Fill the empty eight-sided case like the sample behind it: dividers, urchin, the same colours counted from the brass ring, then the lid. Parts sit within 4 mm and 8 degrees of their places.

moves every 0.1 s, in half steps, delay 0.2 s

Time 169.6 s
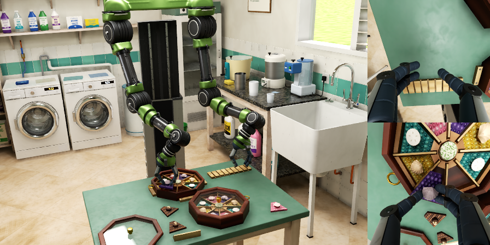C519 R472714649499600500600501499022t500481645i512521646m488518646e436631712 L564707676499600500402499481036t500527646i512474647m488474646e530637747

R499512502
hold
hold
hold
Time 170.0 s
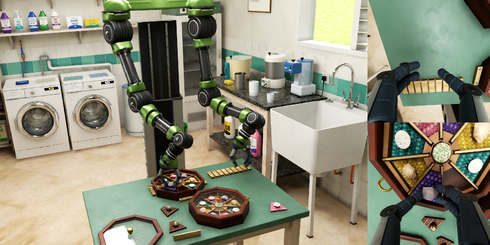C519 R474717650500600500600500496022t500481645i512521646m488518646e439629710 L564707676499600500402499481036t500527646i512474647m488474646e530637747

hold
hold
hold
R497500501
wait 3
R497498501500496500500
R497500501500494500500
R497506501
R497510501
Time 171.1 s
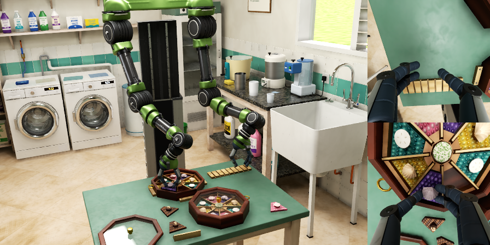C519 R474718650500600500600500497022t500481645i512521646m488518646e439629710 L564707676499600500402499481036t500527646i512474647m488474646e530637747

R499512502
R500512504
R500514504
R498516503
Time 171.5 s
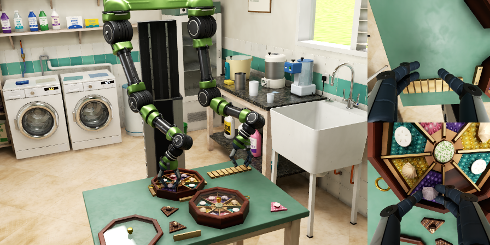C519 R474719650500600500600500499022t500481645i512521646m488518646e439629709 L564707676499600500402499481036t500527646i512474647m488474646e530637747

R499516502
R499514502
R498510503
hold
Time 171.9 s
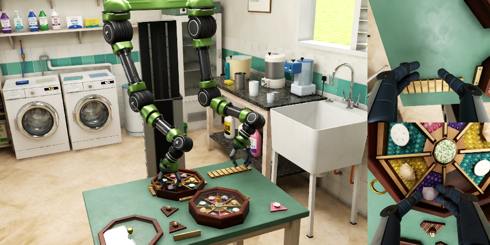C519 R474722650500600500600500499022t500481645i512521646m488518646e440628708 L564707676499600500402499481036t500527646i512474647m488474646e530637747

hold
hold
Rt500504498i500496499m500498499
Rt500501500i500499500m500499500
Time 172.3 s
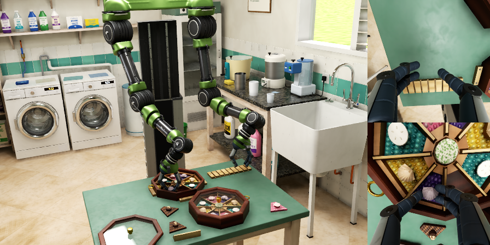C519 R474723650500600500600500499022t500481645i512521646m488518646e441628708 L564707676499600500402499481036t500527646i512474647m488474646e530637747

Rt500499500i500501500m500501500
Rt500498500i500502500m500502500
Rt500497500i500503500m500503500
Rt500498500
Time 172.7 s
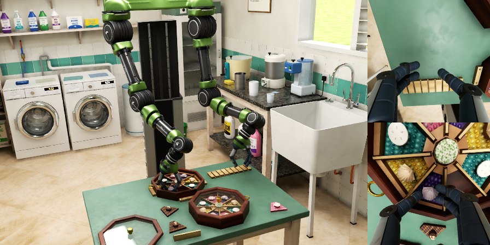C519 R474723650500600500600500499024t500479645i512522647m488519646e441628708 L564707676499600500402499481036t500527646i512474647m488474646e530637747

R497496501 L500498500498502499500
R497478501 L506498485495516497500
R493460500500498500500t500498500i500504500m500502500 L515498467490536494500
R465448500500490500500t500497500i500501500 L525496445489564491500
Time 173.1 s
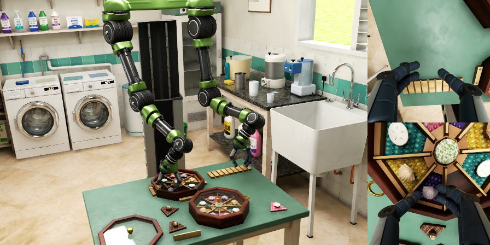C519 R474723650500600500600500499028t500477645i512523646m488522646e441628708 L564707676500600500402500482036t500527646i512474647m488474646e530637747

R430450501500480500500m500502500 L531496432488586488500
R393462500500470500500m500502500 L532498426492604486500
R372472501500464500500t500499500 L531498428495614485500
R360480501500462500500 L528498433499618486500
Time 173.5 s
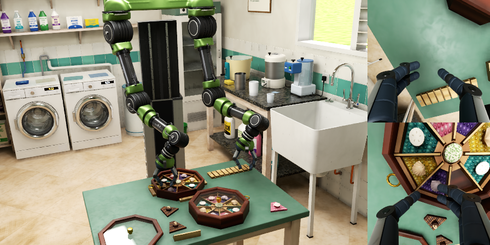C519 R467715650500600500600500506033t500475645i512525646m488524646e435632713 L569707666503600492402505520036t500527646i512474647m488474646e535635739

R357482502500460500500 L525498438504620486500
R357484502499460502500 L522500446507620488500
R358484500499460502500 L518502453511620490500
R358484500499460502500 L516504461515622495500
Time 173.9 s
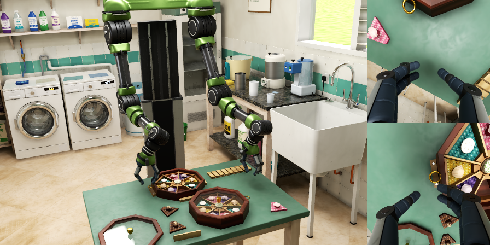C519 R444712649501600501596499528034t500474645i512525646m488525646e421637726 L574707654505599489438512578036t500527646i512474647m488474646e542629723

R360484501499460502500 L513504466516622496500
R366486503497462501500 L514504469517622498500
R376486502497466501500 L514504469515622502500
R398488500497472501500 L515504462511620502500
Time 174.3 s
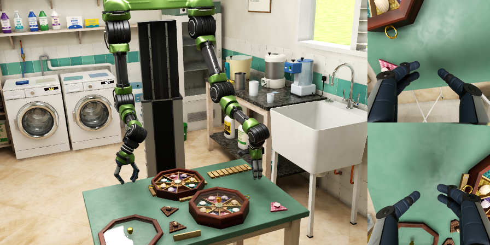C519 R420709649501600501587499550034t500474645i512525646m488525646e414638738 L577708647502600494505506600036t500527646i512474647m488474646e544621709

R424490499499478502500 L520504454505620499500
R456494500 L523502449501622498500
R480498502 L526502443499622497500
L526502443498622499500
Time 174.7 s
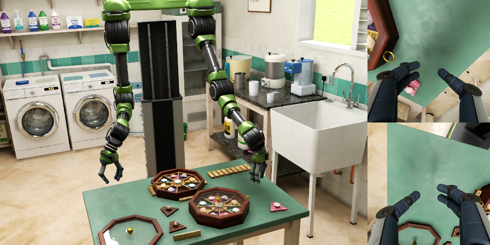C519 R403707649501600501577499563034t500474645i512525646m488525646e413638745 L580709640499600500570501572036t500527646i512474647m488474646e542617702

L526502443498620499500
L526500448498614499500
L523500453498604499500
L518500462498584499500
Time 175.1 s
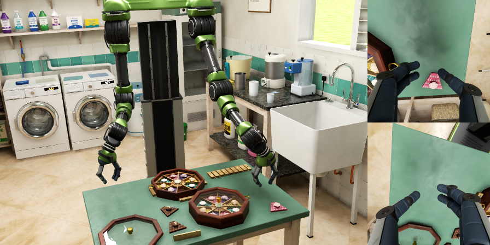C519 R402707649500600501576500564034t500474645i512525646m488525646e413638745 L584710631499600501599501517036t500527646i512474647m488474646e542617702

L514500471496564500500
L509500484496538500500
hold
L500498500
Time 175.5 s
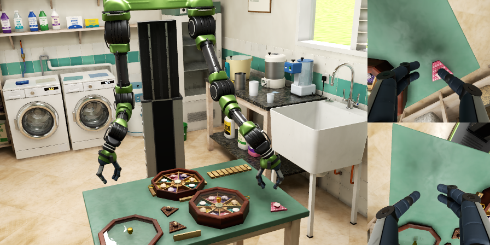C519 R402707649500600501577500564034t500474645i512525646m488525646e413637745 L588710623500600501592500460036t500527646i512474647m488474646e543617703

L499498502500500500500
hold
hold
hold
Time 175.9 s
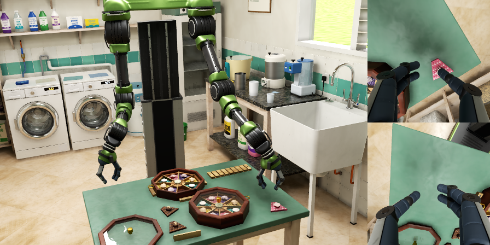C519 R402707649500600501577500564034t500474645i512525646m488525646e413638745 L589710623500600500590500456036t500527646i512474647m488474646e544618704

hold
hold
R501500503 L500496504
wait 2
L498498503
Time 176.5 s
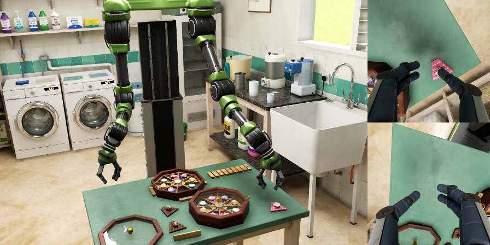C519 R402707649500600501577500564034t500474645i512525646m488525646e413638745 L589710623500600500590500456036t500527646i512474647m488474646e544618703

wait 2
R499498502 L499496502
hold
Re500510500 Le498512503
R499498502e500516500 Le498524508
Re499524502 Le496534511
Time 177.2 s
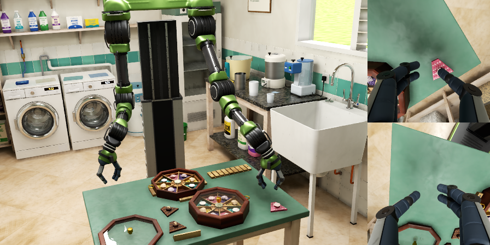C519 R402707649500600501577500564034t500474645i512525646m488525646e413638745 L588710623500600500590500456036t500527646i512474647m488474646e544618704

Re500528500 Le496538511
Re500532500 Le495542513
R499496502e500538500 Le495548513
Re500542500 L499496502e495552513
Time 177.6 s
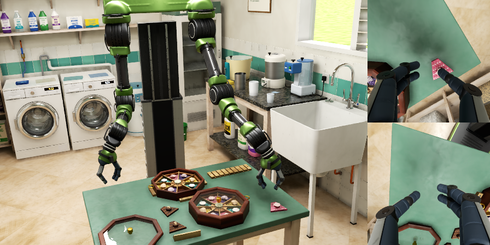C519 R402707649500600500577500564034t500474645i512525646m488525646e413641746 L588710623500600500590500456036t500527646i512474647m488474646e543623706

Re500546500 Le496554511
Re501548498 Le496556511
Re499550497 Le497556510
Re500552496 Le498556508
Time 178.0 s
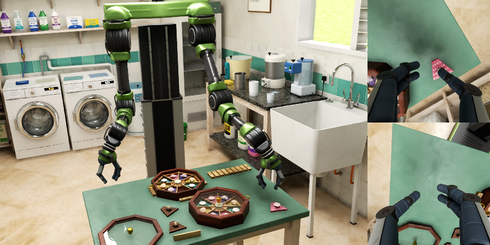C519 R402707649500600500577500564034t500474645i512525646m488525646e413648746 L588710623500600500590500456036t500527646i512474647m488474646e542632709

Re501552494 Le499556506
Re500552493 Le498554503
Re501552491 Le499552502
Re501552491 Le500552500
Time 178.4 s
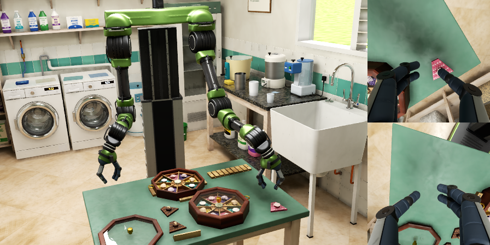C519 R402707649500600500577500564034t500474645i512525646m488525646e413656746 L588710623500600500590500456036t500527646i512474647m488474646e541642710

Re500552488 Le501552498
Re501554487 Le501550498
Re501554487 Le502550497
R501500503e500554484 Le502550497
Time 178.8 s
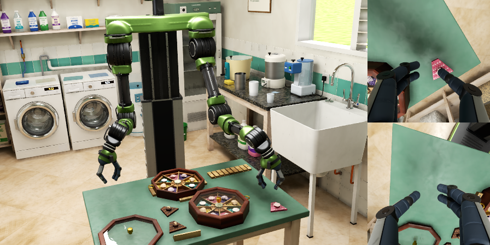C519 R402707649500600500577500564034t500474645i512525646m488525646e413665745 L588710623500600500590500456036t500527646i512474647m488474646e541651711

Re500554484 Le503550495
Re501550482 Le503544495
R499500502e500542484 Le503536495
Re499532486 L499500502e503528495
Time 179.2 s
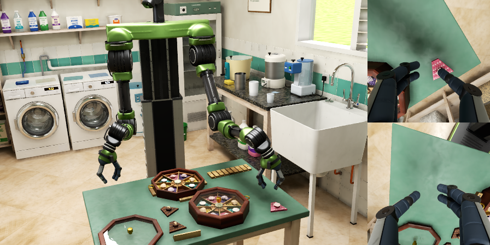C519 R402707649500600500577500564034t500474645i512525646m488525646e413675743 L588710623500600500590500456036t500527646i512474647m488474646e541660711

Re500526488 Le503522495
hold
R499502502e500514493 Le502510497
hold
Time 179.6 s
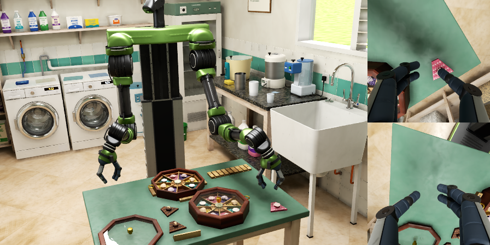C519 R402707649500600500577500564034t500474645i512525646m488525646e413681741 L588710623500600500590500456036t500527646i512474647m488474646e541666710

hold
hold
hold
L505506487
L513514470
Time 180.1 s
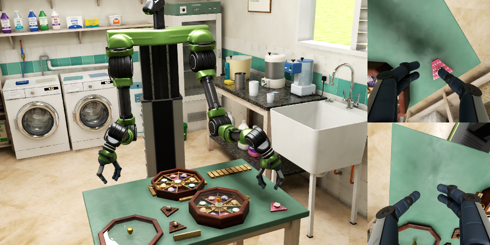C519 R402707649500600501577500564034t500474645i512525646m488525646e413683740 L588710623500600500590500456036t500527646i512474647m488474646e541668710

L520522449
L525528438
L525532441500502500500
L519532451
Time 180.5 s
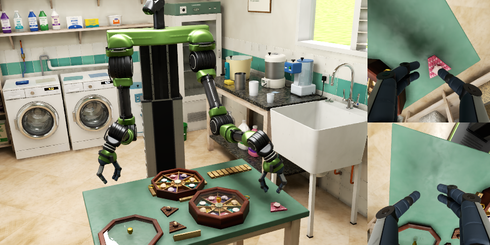C519 R402707649500600501577500564034t500474645i512525646m488525646e413683740 L590712618500600500590500456036t500527646i512474647m488474646e543665706

L513526470
L505520487
L501512498
L499508502
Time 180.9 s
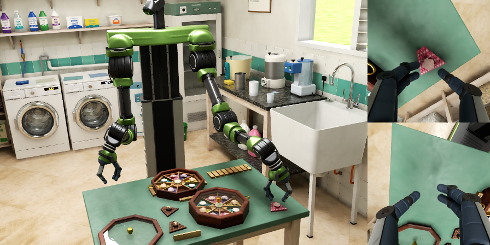C519 R402707649500600501577500564034t500474645i512525646m488525646e413683740 L594718609500600501590501456036t500527646i512474647m488474646e546657697

L499504502
hold
hold
hold
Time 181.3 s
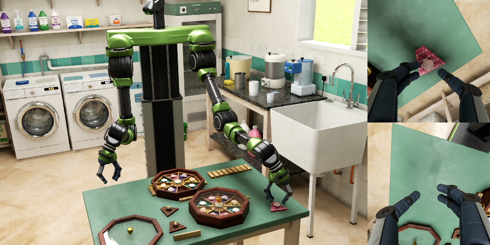C519 R402707649500600501577500564034t500474645i512525646m488525646e413683741 L594720609500600500590500456036t500527646i512474647m488474646e547656697

L500502507
L500508512500498500500t500497500i500503500m500503500
L500516512t500496499i500503499m500502500
L500524507t500498500i500502500m500502500
L500526504t500497500i500503500m500502500
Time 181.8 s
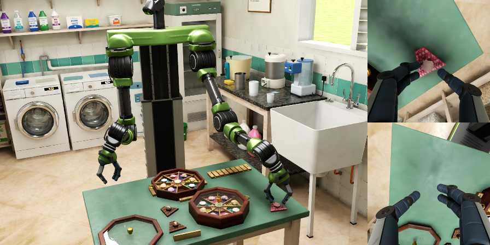C519 R402707649500600501577500564034t500474645i512525646m488525646e413683740 L594721609500600500590500456033t500526646i512475647m488475646e546657697

L499524502t500501500i500500501m500499500
L499518502t500501500i500501500m500500501
L499510502t500501500i500500499
Li500500499m500501500
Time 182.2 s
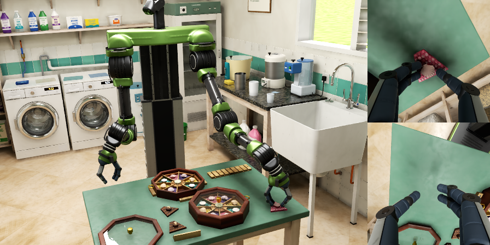C519 R402707649500600501577500564034t500474645i512525646m488525646e413683740 L594725610500600500590500457029t500523645i512477647m488477646e547656697

hold
hold
Lt500496500i500503500m500504500
Li500504500m500505500
Lt500496500
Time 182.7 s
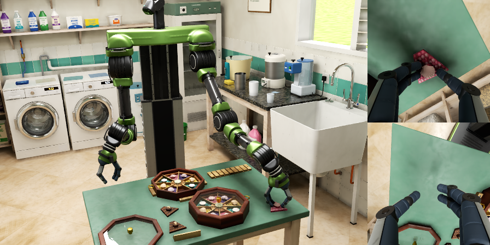C519 R402707649500600501577500564034t500474645i512525646m488525646e413683740 L594726610500600500590500456030t500524645i512477646m488477646e547656697

Lt500496500i500499500m500505500
Lt500496500m500502500
Lt500499500i500501500m500501500
Lt500497499i500504499m500503499
Lt500495498i500506499m500505498
Li500505499
L498498503m500505499
L498492503
L498476503
